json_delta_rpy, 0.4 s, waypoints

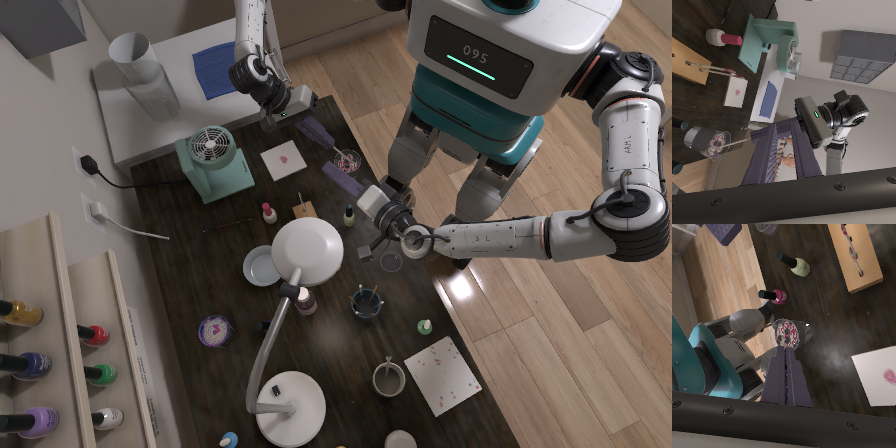R 318 -227 144, -29 50 -82, 41 -71 -57, 1. L 416 -132 231, -20 -94 -27, 26 -32 91, 20. Base. Camera 755 174 994, -30 -27 -91, -61 79 -4

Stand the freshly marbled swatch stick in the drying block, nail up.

{"right": {"position": {"x": 7.1, "y": -0.2, "z": 52.1}, "rotation": {"roll": 0.1, "pitch": -0.1, "yaw": -0.1}, "grip": 0.00}, "left": {"position": {"x": 27.4, "y": -31.9, "z": 9.1}, "rotation": {"roll": 21.0, "pitch": 34.0, "yaw": 16.0}}, "base": {"forward": 0.1, "left": 0.1, "turn_left": 0.0}}
